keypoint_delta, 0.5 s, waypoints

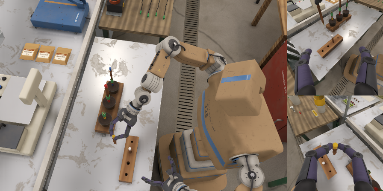R -93 1074 356, -53 65 -55, -73 -1 68, 9, tips 0 -13 146, 0 13 146. L 103 1103 216, -48 61 63, 79 0 61, 126, tips 0 75 146, 0 -74 147. Base. Camera 1387, 3 88 47, 100 -4 0

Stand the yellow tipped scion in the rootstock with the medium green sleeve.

R439467637495499504507500492t500512495i500482492 L500500500500500500500500500 B500500500
